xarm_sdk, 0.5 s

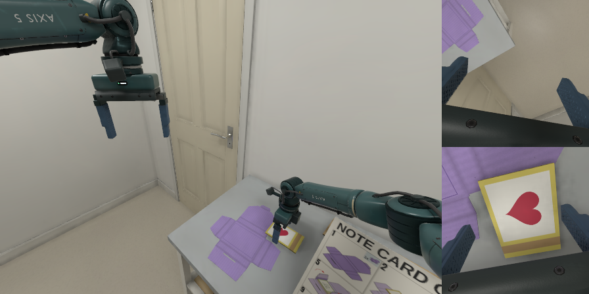R 573 -272 36, 1 1 -100, 70 -72 0, 106. L 502 157 482, 0 0 -100, 0 100 0, 110. Base. Camera 121 -6 629, 89 -5 -45, -6 -100 0
right.set_servo_cartesian([573.2, -272.0, 35.7, 180.0, -0.5, 44.1])
right.set_gripper_position(819)
left.set_servo_cartesian([502.2, 156.5, 482.1, 180.0, 0.0, 180.0])
left.set_gripper_position(850)
base.move(0.0, 0.0, 0.0)

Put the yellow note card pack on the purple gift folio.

right.set_servo_cartesian([572.9, -285.3, 11.2, 179.9, -0.9, 44.0])
left.set_servo_cartesian([502.2, 156.6, 482.1, 180.0, 0.0, 180.0])
